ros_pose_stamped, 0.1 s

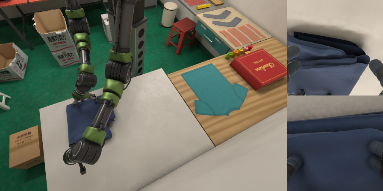R 410 113 55, 0 0 -100, -89 46 0, 91, tips 0 -55 145, 12 53 147, -12 54 147. L 595 351 137, -14 -27 -95, 89 -45 0, 94, tips 0 56 146, 12 -55 147, -12 -55 147. Base. Camera 504 617 865, -41 -28 -87, -63 77 5
right_pose: {position: {x: 0.4099, y: 0.1127, z: 0.0547}, orientation: {x: -0.522, y: 0.853, z: 0.000, w: 0.003}}
right_gripper: {position: 0.0913}
right_thumb: {thumb_x: 0.0000, thumb_y: -0.0550, thumb_z: 0.1452}
right_index: {index_x: 0.0115, index_y: 0.0531, index_z: 0.1465}
right_middle: {middle_x: -0.0115, middle_y: 0.0536, middle_z: 0.1469}
left_pose: {position: {x: 0.5951, y: 0.3514, z: 0.1371}, orientation: {x: 0.842, y: 0.516, z: -0.135, w: 0.080}}
left_gripper: {position: 0.0942}
left_thumb: {thumb_x: 0.0000, thumb_y: 0.0563, thumb_z: 0.1456}
left_index: {index_x: 0.0115, index_y: -0.0550, index_z: 0.1468}
left_middle: {middle_x: -0.0115, middle_y: -0.0550, middle_z: 0.1467}
base: {forward: 0.0000, left: 0.0000, turn_left: 0.000}

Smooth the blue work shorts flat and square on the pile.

right_pose: {position: {x: 0.4078, y: 0.1082, z: 0.0530}, orientation: {x: -0.526, y: 0.851, z: 0.000, w: 0.002}}
right_gripper: {position: 0.0924}
right_thumb: {thumb_x: 0.0000, thumb_y: -0.0562, thumb_z: 0.1451}
right_index: {index_x: 0.0115, index_y: 0.0535, index_z: 0.1468}
left_pose: {position: {x: 0.5953, y: 0.3512, z: 0.1371}, orientation: {x: 0.842, y: 0.516, z: -0.135, w: 0.080}}
left_gripper: {position: 0.0947}
left_thumb: {thumb_x: 0.0000, thumb_y: 0.0566, thumb_z: 0.1456}
left_index: {index_x: 0.0115, index_y: -0.0553, index_z: 0.1468}
left_middle: {middle_x: -0.0115, middle_y: -0.0554, middle_z: 0.1467}
base: {forward: 0.0002, left: -0.0002, turn_left: 0.000}
